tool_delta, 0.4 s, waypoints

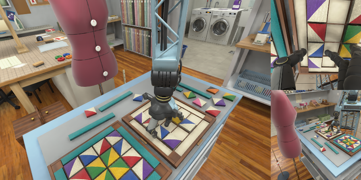R 89 506 401, 2 100 1, 75 -2 66, 60, tips 0 -43 176, 30 112 167, 0 40 178, -30 111 167. Base. Camera 563, -3 58 81, 100 5 0

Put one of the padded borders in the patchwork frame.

R510538474500500500503t500499500i500513490m500502500r500513490 B500500500
